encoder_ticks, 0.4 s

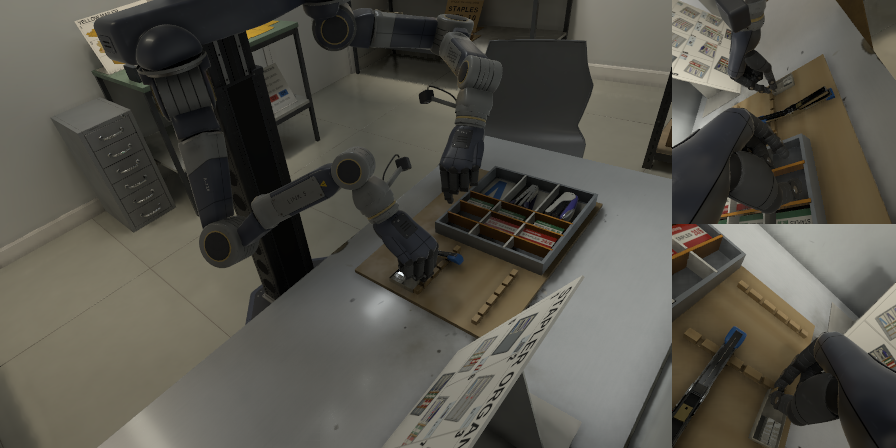R joints 25 34 -56 97 7 -84 35, 533 -103 786, 0 0 -100, 100 0 0, 0, tips 15 40 124, 16 56 126, 6 44 70, -10 40 62, -21 39 56. L joints 47 74 -89 91 95 -60 -37, 481 99 831, 0 0 -100, -25 97 0, 14, tips 15 -26 124, 15 -68 125, 6 -43 74, -10 -40 66, -22 -39 59. Torso joints 493. Base. Camera 908 -581 1397, -61 50 -61, 72 68 -16
2338,2431,1410,3148,2133,1094,2450,0,15,40,124,16,56,126,6,44,70,-10,40,62,-21,39,56,2584,2887,1032,3086,3131,1366,1624,14,15,-26,124,15,-68,125,6,-43,74,-10,-40,66,-22,-39,59,493,0,0,2048

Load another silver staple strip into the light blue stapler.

2336,2441,1419,3188,2147,1070,2441,0,16,50,121,17,47,123,6,44,65,-10,41,58,-21,41,53,2585,2887,1032,3086,3130,1366,1624,14,15,-25,124,15,-67,125,6,-43,74,-10,-40,66,-21,-39,59,493,0,0,2048
